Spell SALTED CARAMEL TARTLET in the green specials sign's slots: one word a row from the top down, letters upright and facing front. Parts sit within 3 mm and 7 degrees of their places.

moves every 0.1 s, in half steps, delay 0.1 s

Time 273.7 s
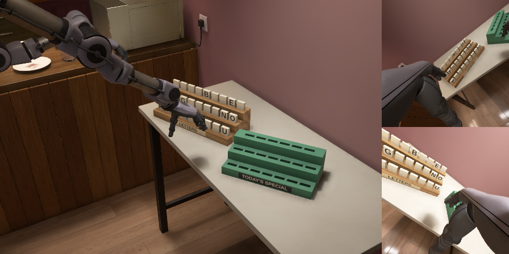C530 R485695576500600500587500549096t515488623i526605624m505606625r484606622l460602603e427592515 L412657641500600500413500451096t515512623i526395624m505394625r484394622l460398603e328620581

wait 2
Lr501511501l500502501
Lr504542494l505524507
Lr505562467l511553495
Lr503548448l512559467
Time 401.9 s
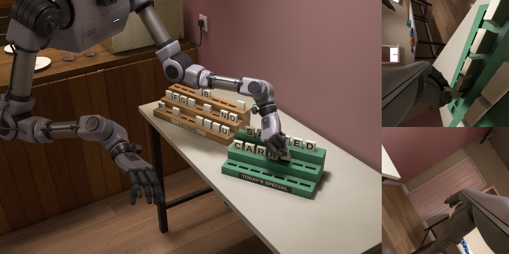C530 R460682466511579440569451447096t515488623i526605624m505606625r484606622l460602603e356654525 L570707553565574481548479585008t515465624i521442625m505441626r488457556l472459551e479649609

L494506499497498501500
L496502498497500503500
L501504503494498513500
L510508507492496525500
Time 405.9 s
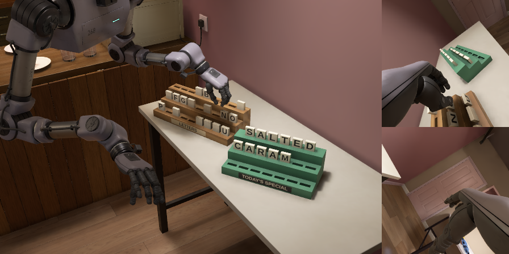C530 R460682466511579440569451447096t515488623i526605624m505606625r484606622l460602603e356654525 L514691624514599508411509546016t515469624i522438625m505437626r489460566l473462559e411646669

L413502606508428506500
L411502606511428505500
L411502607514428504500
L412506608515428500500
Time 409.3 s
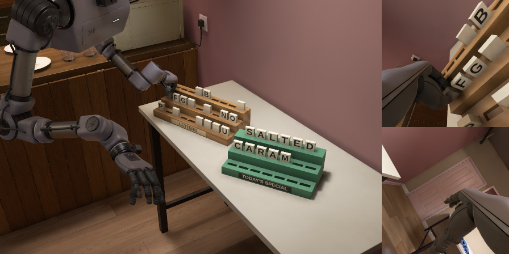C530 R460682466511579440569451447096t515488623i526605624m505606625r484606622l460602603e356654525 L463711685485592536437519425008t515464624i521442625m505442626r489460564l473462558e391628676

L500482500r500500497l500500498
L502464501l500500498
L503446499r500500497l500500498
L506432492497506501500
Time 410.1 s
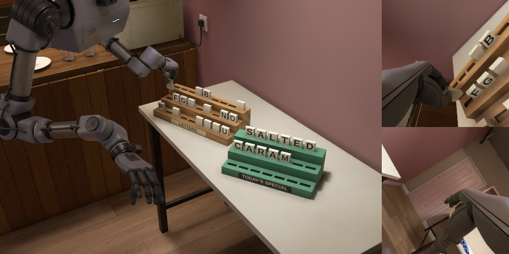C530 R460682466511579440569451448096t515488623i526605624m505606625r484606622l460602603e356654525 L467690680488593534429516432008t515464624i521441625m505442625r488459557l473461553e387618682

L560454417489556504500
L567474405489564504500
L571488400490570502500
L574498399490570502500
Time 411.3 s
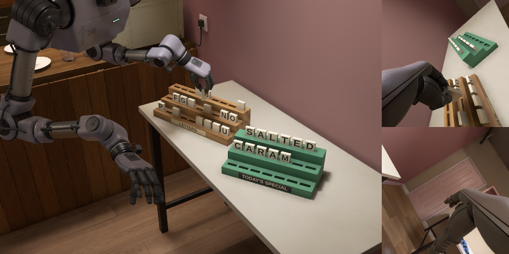C530 R460682466511579439569451448096t515488623i526605624m505606625r484606622l460602603e356654525 L505682628520596522411508544007t515464624i521442625m505442625r488458556l472460551e400645657

L506500492
hold
hold
hold
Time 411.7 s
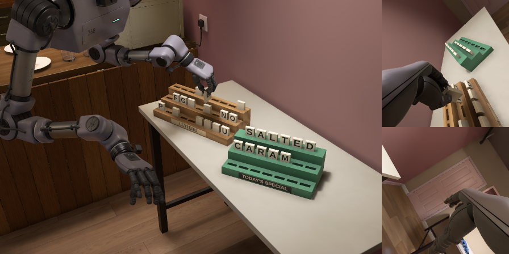C530 R460682466511579440569451447096t515488623i526605624m505606625r484606622l460602603e356654525 L506682627521596521413508548007t515464624i521442625m505442625r488458556l472460551e400646657

B501502496
B505506483
B510511464
B515516447
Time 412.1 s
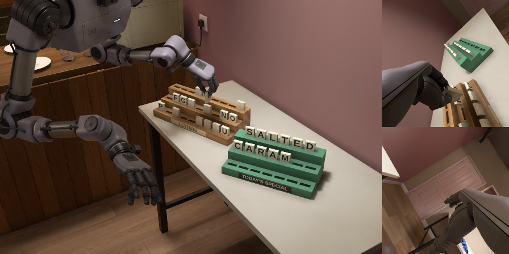C530 R456683465508579439567451444096t515488623i526605624m505606625r484606622l460602603e356654529 L510682623522596520415508552007t515464624i521442625m505442625r488458556l472460551e406646658

B518519438
B519520435
B518519438
B515515450
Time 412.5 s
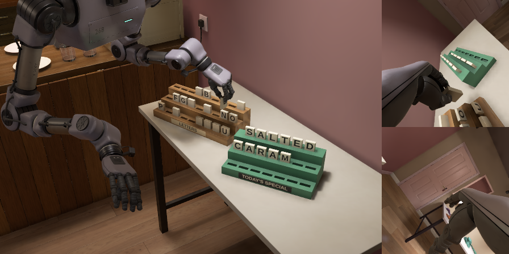C530 R445682461497579439556451433096t515488623i526605624m505606625r484606622l460602603e356654542 L525682607525596516425508566007t515464624i521442625m505442625r488458556l472460551e429646660

B510510466
B504504485
hold
hold
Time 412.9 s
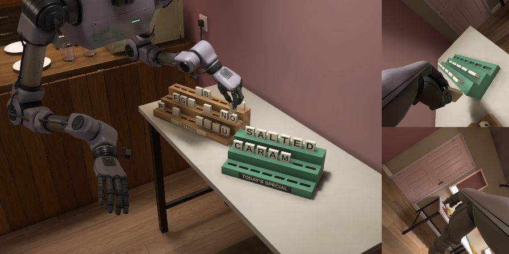C530 R440682460493579439551451430096t515488623i526605624m505606625r484606622l460602603e357654546 L530682601526596514430508571007t515464624i521442625m505442625r488458556l472460551e437646659

hold
hold
hold
hold
L508500492500506500500
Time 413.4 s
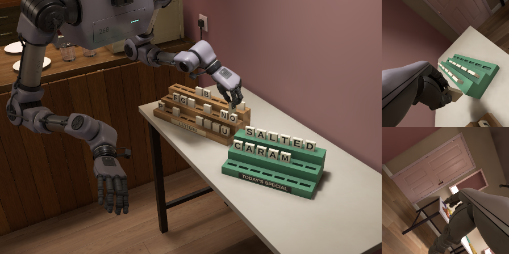C530 R440682460493579439552451430096t515488623i526605624m505606625r484606622l460602603e357654546 L529682601526596514430508571007t515464624i521442625m505442625r488458556l472460551e437646659

L516500483501514498500
L535500465503526497500
L548500449503538497500
L567498429507552494500
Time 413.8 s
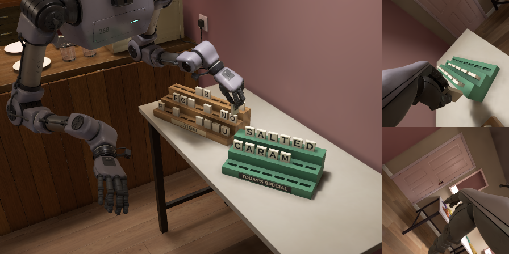C530 R440683460493579439552451430096t515488623i526605624m505606625r484606622l460602603e357654546 L534682596529595512440508579007t515464624i521442625m505442625r488458556l472460551e448649660

L578498418509562493500
L588498407513570490500
L590500406514572488500
L591502404514572487500
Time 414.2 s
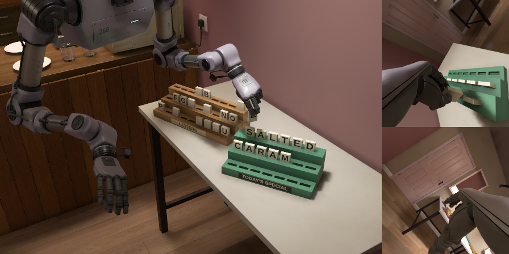C530 R440682460493579439552451430096t515488623i526605624m505606625r484606622l460602603e357654546 L551682578538592505481503598007t515464624i521442625m505442625r488458556l472460551e477655653

L588508405517568486500
L588524407518566484500
L582542411518562484500
L565558430517550486500
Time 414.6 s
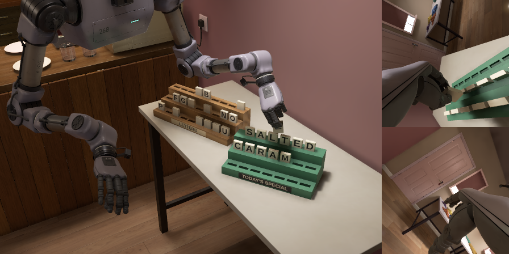C530 R440682459493579439552450430096t515488623i526605624m505606625r484606622l460602603e357654546 L570685559547588495528490596007t515464624i521442625m505442625r488458556l472460551e497656630

L549568447514540488500
L529566467508526491500
L519562480505516493500
L507548490t501491498i500506498r500499500l500499499
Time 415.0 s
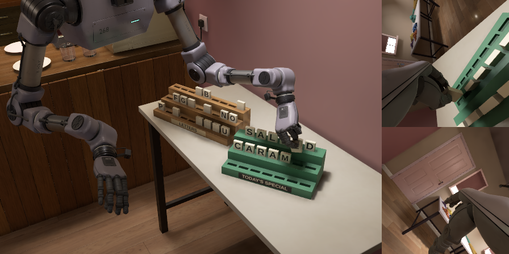C530 R440682460493579439552451430096t515488623i526605624m505606625r484606622l460602603e357654546 L579698548552585490550480584007t515464624i521442625m505442625r488458556l472460551e503653616

L502536496501502498500
L500522500
L500512500
L500504500t501490497m500504499
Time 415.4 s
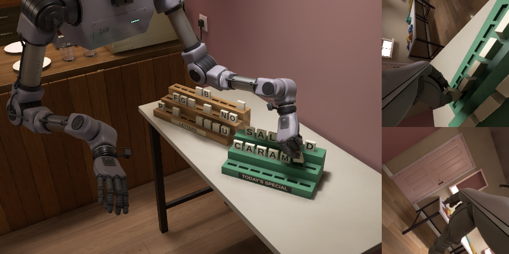C530 R440682460493579439552451430096t515488623i526605624m505606625r484606622l460602603e357654546 L580705547553584489551478583008t515465625i521442625m505442625r488457556l472459551e502653615

hold
hold
L500510500504500500500
L498516499508500497500
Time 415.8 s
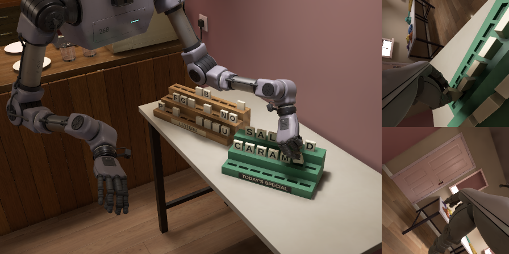C530 R440682460493579439552451430096t515488623i526605624m505606625r484606622l460602603e357654546 L580705547553584490551478583008t515465625i521442625m505442626r488457556l472459551e502653614

L494514498
L494508499
L495504502498500504500
L497502501497498507500
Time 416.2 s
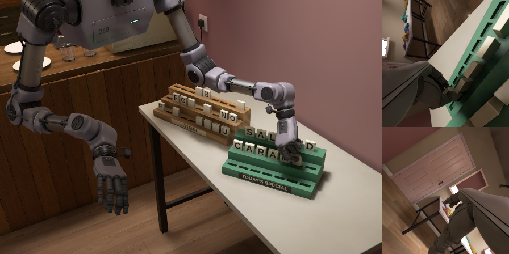C530 R440682460493579439552451430096t515488623i526605624m505606625r484606622l460602603e357654546 L579708547554584492551475583008t515465625i521442625m505442626r488457556l472459551e501654613

L507506505494496519500
L517510507490496528500
L524510510488496534500
L520512509490496533500
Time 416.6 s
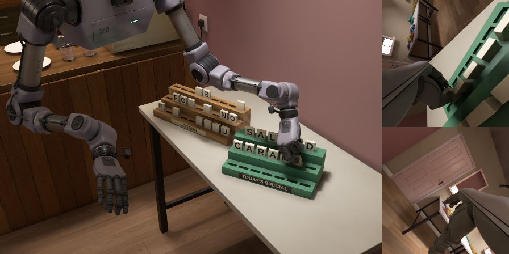C530 R440682459493579439552451430096t515488623i526605624m505606625r484606622l460602603e357654546 L581709548542590489552487585008t514465625i521442625m505442626r488457556l472459551e510650614

L511508505493498521500
hold
hold
hold
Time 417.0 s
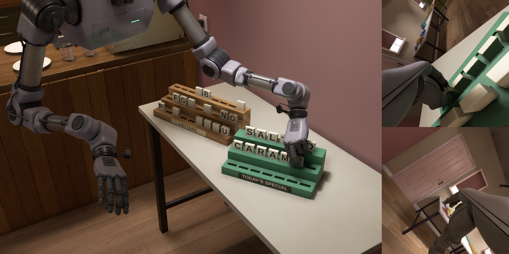C530 R440682460493579439552451430096t515488623i526605624m505606625r484606622l460602603e357654546 L582711549530594485551497586008t515465625i521442625m505442626r488457556l472459551e514647613

Lt501492498i500504499m500503499
Lt500497499i500501499m500501499
Lt500501500i500499500m500499500
hold
Lt500501500i500499500m500499500
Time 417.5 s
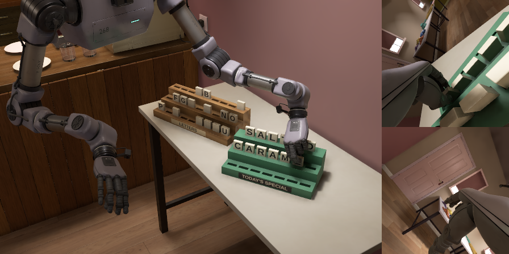C530 R440682460493579439552451430096t515488623i526605624m505606625r484606622l460602603e357654546 L582711549530594485552497586010t515466625i522441625m505441626r488457556l472459551e514647613

Lt500501500i500499500m500499500
Lt500503500i500497500m500497500
Lm500497500
Lr500502504l500502504
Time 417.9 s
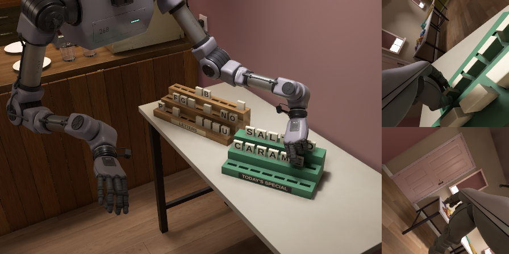C530 R440682460493579439552451430096t515488623i526605624m505606625r484606622l460602603e357654546 L582711549530594485552497586016t515469625i522438625m505438626r488457556l472459551e514647613

Lr500503506l500501504
L500498500r500502508l500501504
L497488503500496500500t500499499m500500499l500501504
L494474508499492502500r500500504l500501504
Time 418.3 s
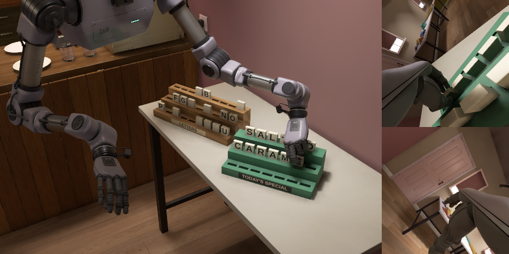C530 R440682459493579439552451430096t515488623i526605624m505606625r484606622l460602603e357654546 L582710549530594486551497586017t515469625i522438625m505438626r489460564l473461556e514648614

L483458523498482506500l500501504
L473446538496468509500l500501502
L457440560496450514500
L444440576495436517500
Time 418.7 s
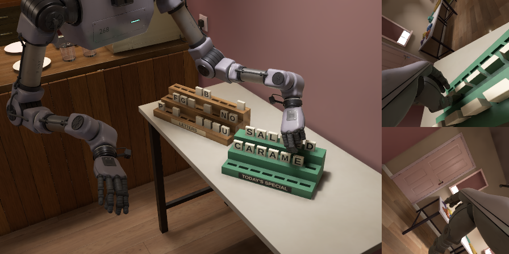C530 R440682459493579439552451430096t515488623i526605624m505606625r484606622l460602603e357654546 L577699556528596490531501595016t515468624i522438625m505438625r489460566l473462559e507652629

L434448589494424519500
L426462597494414519500
L418478604495408517500
L418492604497406512500
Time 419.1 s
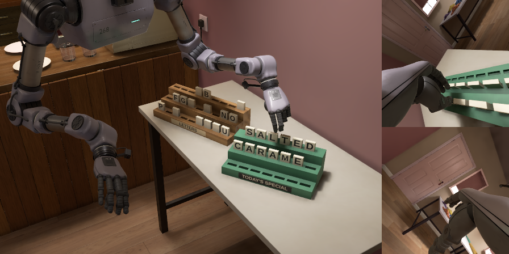C530 R440683460493579439552451430096t515488623i526605624m505606625r484606622l460602603e357654546 L562691576518598500474505596016t515468624i522438625m505438625r489460566l473463559e491652655

L417498608500402511500
L417502608503402508500
L419502607508404506500
L419502607512402503500
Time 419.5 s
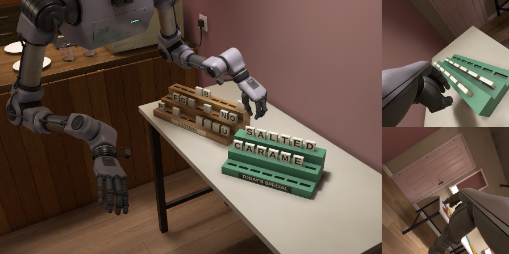C530 R440683460493579439552451430096t515488623i526605624m505606625r484606622l460602603e357654546 L545691598508599510419501559016t515468624i522438625m505438625r489460566l473463559e464650665

L419502609513402501500
L419502609516404498500
L420506611519404495500
L419512607520404493500
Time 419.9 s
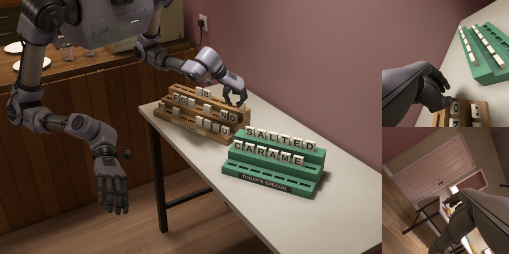C530 R440682460493579439552451430096t515488623i526605624m505606625r484606622l460602603e357654546 L528691620498598521400499495016t515468624i522438625m505438625r489460566l473463559e441647660

L419526607524406491500
L424540600524412489500
L435550585524424489500
L449550568522438490500
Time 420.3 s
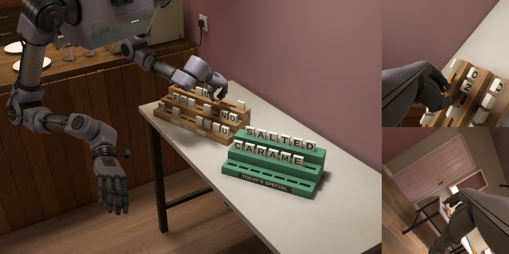C530 R440682460493579439552451430096t515488623i526605624m505606625r484606622l460602603e357654546 L513697640489594531421511439016t515468624i522438625m505438625r489460566l473463559e433644658

L465544546516458494500
L477534529511474496500
L487522516504488500500
L492514509
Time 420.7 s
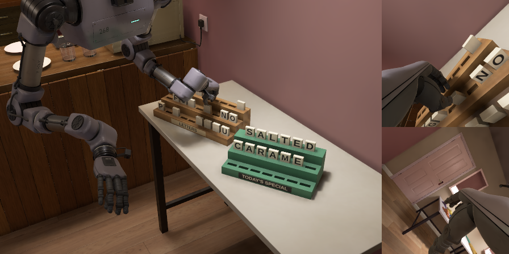C530 R440682460493579439552451430096t515488623i526605624m505606625r484606622l460602603e357654546 L507705648486592536437519425016t515468624i522438625m505438625r489460566l473463559e434645658

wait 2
L500500500
hold
L500502500
L500512500
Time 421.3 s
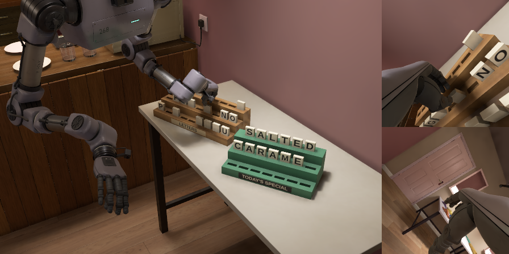C530 R440682460493579439552451430096t515488623i526605624m505606625r484606622l460602603e357654546 L507705648485592536437519425016t515468624i522438625m505438625r489460566l473463559e434645658

L500522500
L500526500
L500524500
L500514500
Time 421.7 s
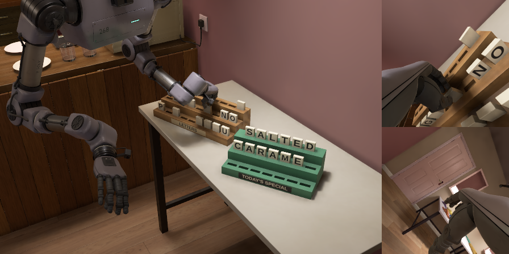C530 R440682460493579439552451430096t515488623i526605624m505606625r484606622l460602603e357654546 L507709648485592536437519425016t515468624i522438625m505438625r489460566l473463559e435646658

L500506500
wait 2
Li500501500m500501500
Lt500497500i500504500m500504500
hold
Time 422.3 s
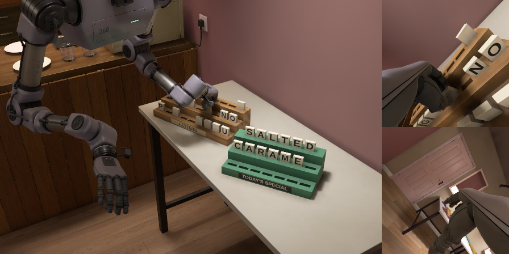C530 R440682460493579439552451430096t515488623i526605624m505606625r484606622l460602603e357654546 L507711648485592536437519425015t515468624i522438625m505438625r489460566l473463559e435646657

Lt500497500i500505500m500504500
Lt500499500i500505500m500505500
Lt501500500i500501500m500501500
Lt501495499i500501499m500501499
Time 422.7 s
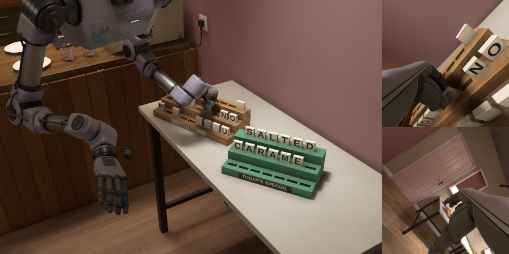C530 R440682460493579439552451430096t515488623i526605624m505606625r484606622l460602603e357654546 L507711648485592536437519425009t514467624i521443626m505442626r489460566l473463559e435646658

Lt501490497i500502498m500502498r500500497l500500498
L500498500t501490497i500504498m500503498
L500488500m500505498r500500497l500500497
L501474498i500505499r500500497
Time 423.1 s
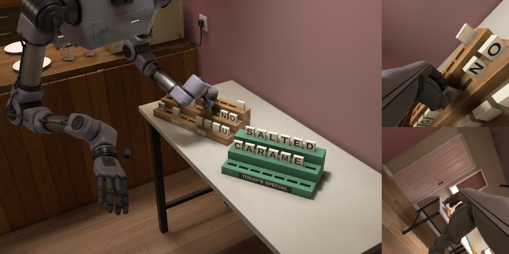C530 R440682459493579439552451430096t515488623i526605624m505606625r484606622l460602603e357654546 L507710648485592536437519425008t515465624i521442625m505442625r489460563l473463558e435646658

L504456495500504500500l500500498
L510440487497510501500r500500497l500500498
L522428470493524501500
L535424454489536504500r500499497l500499498
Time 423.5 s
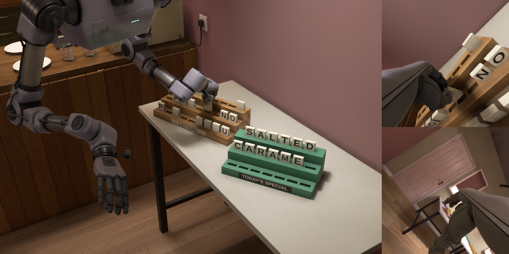C530 R440682460493579439552451430096t515488623i526605624m505606625r484606622l460602603e357654546 L508701646486593535433517428008t515465624i521442625m505442625r489460560l473462555e433644658

L552426433487556505500
L566436417484570506500
L573456405484580506500r500499499l500499498
L578474399485584504500
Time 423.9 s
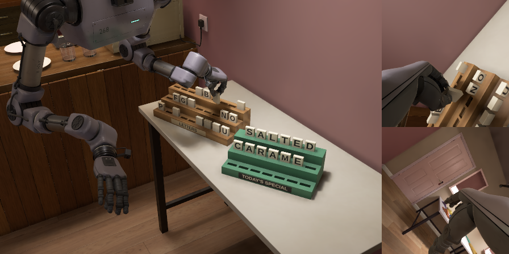C530 R440682460493579439552451430096t515488623i526605624m505606625r484606622l460602603e357654546 L520687632496595530409508460008t515465624i521442625m505442625r488459557l473462553e434646655

L579488397487588501500
L578496399489588500500
L579500397493588497500
L582502396495588496500
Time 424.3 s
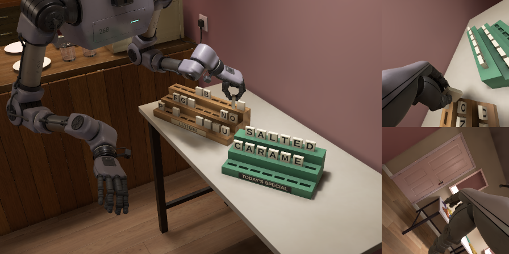C530 R440682460493579439552451430096t515488623i526605624m505606625r484606622l460602603e357654546 L536684611510597521402506520008t515465624i521442625m505442625r488458557l472461551e448651656

L579502397498588495500
L578502399503586493500
L579502397506586492500
L582502396507588488500
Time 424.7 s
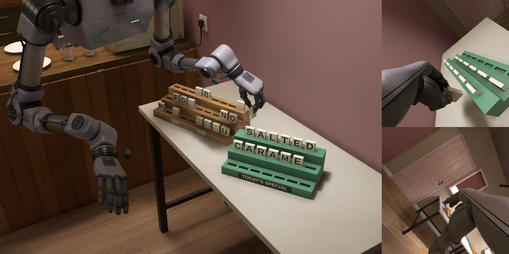C530 R440683460493579439552451430096t515488623i526605624m505606625r484606622l460602603e357654546 L553684589524596512432508573008t515465624i521442625m505442625r488458557l472461551e471655655

L580502399510586487500
L581504398515586485500
L582502396518584484500
L579506401520580483500
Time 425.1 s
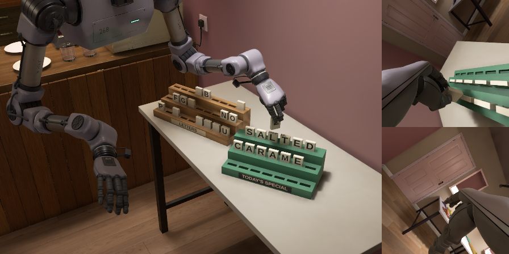C530 R440682460493579439552451430096t515488623i526605624m505606625r484606622l460602603e357654546 L570684568538592502486504599008t515465624i521442625m505442625r488458557l472461551e493656640

L575518406521576481500
L568532412521570481500
L552550429519556482500
L539562445515544485500
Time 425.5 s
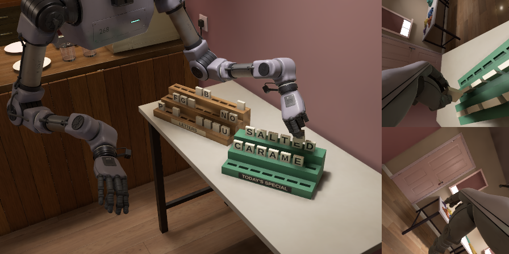C530 R440682459493579439552451430096t515488623i526605624m505606625r484606622l460602603e357654546 L585689549548587493536487592008t515465624i521442625m505442625r488458557l472461551e508651616

L523564466511528489500
L513558484507514494500
L505546493
L503534499t500492498m500504499r500499499l500499499
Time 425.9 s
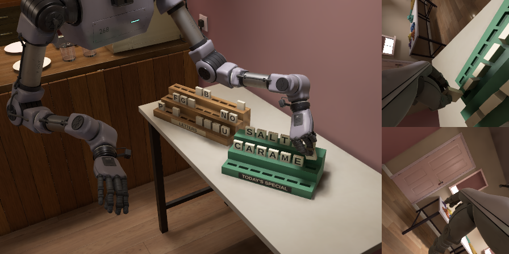C530 R440682460493579439552451430096t515488623i526605624m505606625r484606622l460602603e357654546 L590701542552585490551479583008t515465624i521442625m505442625r488458557l472461551e511648606

L500520500
L500512500
L500506500
hold
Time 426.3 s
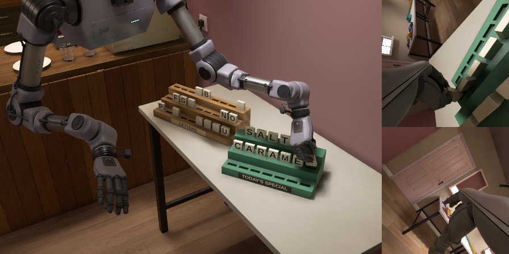C530 R440682460493579439552451430096t515488623i526605624m505606625r484606622l460602603e357654546 L590705542552585490551478583008t514465624i521443625m505442625r488457556l472460550e511648606

hold
hold
L499506502499500497500
L497514501497502497500
L494514499
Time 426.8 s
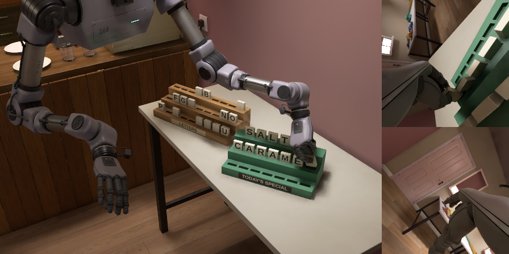C530 R440682459493579439552451430096t515488623i526605624m505606625r484606622l460602603e357654546 L590706542553584489551478584008t514465624i521443625m505442625r488457556l472460550e511648606

L494508498498500499500
L494504498497498503500
L497504501495498507500
L506506507492498518500
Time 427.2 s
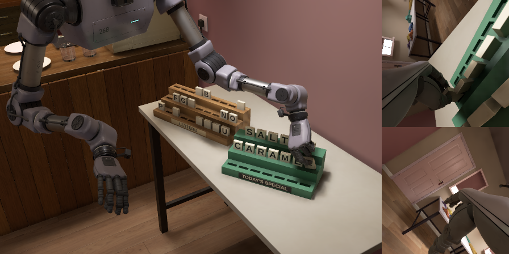C530 R440682459493579439552451430096t515488623i526605624m505606625r484606622l460602603e357654546 L589708542553584488551481584008t514465624i521443625m505442625r488457556l472460550e510648607

L516508509490496528500
L525510508490496533500
L521512507491496531500
L512506503493498521500
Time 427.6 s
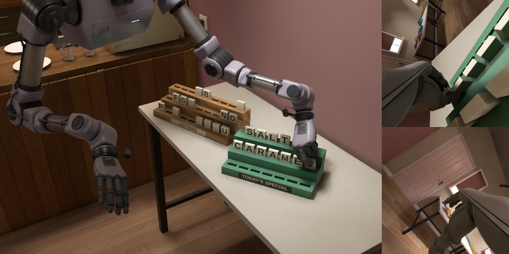C530 R440682460493579439552451430096t515488623i526605624m505606625r484606622l460602603e357654546 L592710543536592483551496586008t514465624i521443625m505442625r488457556l472460550e522640605

hold
hold
hold
Lt501493498i500503499m500503498
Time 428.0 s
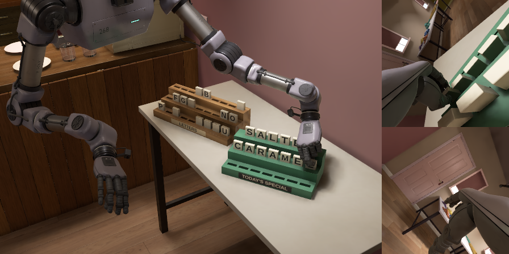C530 R440682460493579439552451430096t515488623i526605624m505606625r484606622l460602603e357654546 L592711543530593481550501586008t514466624i521443625m505442625r488457556l472460550e524638604

Lt500498500i500501500m500501500
Lt500501500i500499500m500499500
hold
Lt500501500i500499500m500499500
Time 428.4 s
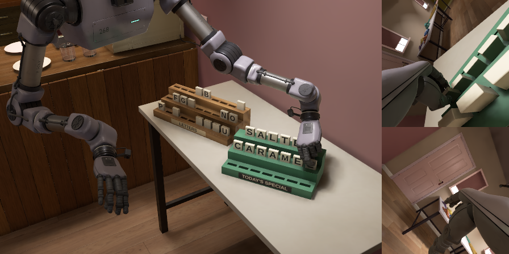C530 R440682460493579439552451430096t515488623i526605624m505606625r484606622l460602603e357654546 L592711543531593481551501586011t514467624i521442625m505441626r488457556l472460550e524638604

Li500499500m500499500
Lt500502500i500498500m500497500
Li500498500m500498500
Li500497500m500497500r500502504l500501504
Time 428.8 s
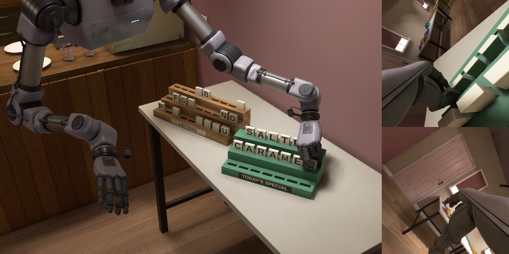C530 R440682460493579439552451430096t515488623i526605624m505606625r484606622l460602603e357654546 L592711543531593481551501586014t514469624i522440625m505439626r488457556l472460550e524638604

Lt501500500r500503506l501503505
L500498500m500499500r500503507l501502506
L498488504500498500500r500501506l500501505
L495476507499494502500
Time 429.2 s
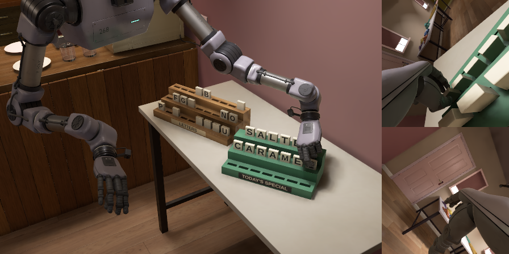C530 R440682459493579439552451430096t515488623i526605624m505606625r484606622l460602603e357654546 L592710543531593482550501586016t515469624i522438625m505437626r489460564l473463557e523639605

L490458513498486504500l500500502
L485446520496480505500r500500501
L475436533494466508500
L466438544492452514500
